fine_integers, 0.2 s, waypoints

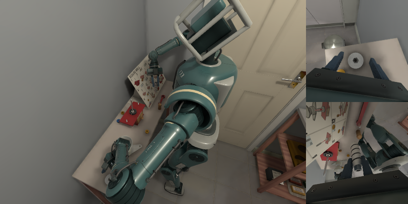R 332 -193 205, -30 49 -82, -86 -52 0, 26. L 353 437 50, 23 53 -82, 92 -39 0, 78. Base. Camera 44 593 839, 26 -67 -69, -93 -37 0
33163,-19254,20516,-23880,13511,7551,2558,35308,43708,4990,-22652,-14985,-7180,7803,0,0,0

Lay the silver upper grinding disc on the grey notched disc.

33156,-19193,20576,-23885,13514,7555,1771,35316,43719,3043,-22571,-15068,-7052,7803,38,-70,-7
